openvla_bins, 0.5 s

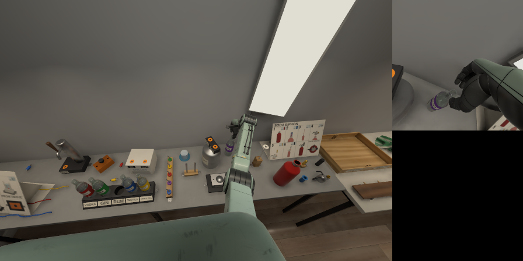R 261 23 989, 0 70 72, 7 -72 69, 41, tips 19 27 149, 27 88 150, 6 87 150, -16 85 145. Base. Head 83 46. Camera 982, 0 -69 -72

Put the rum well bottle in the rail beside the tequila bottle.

128 147 146 128 128 128 84 128 124 128 128 128 128 128 127 128 128 128 128 128 128 128 128 128
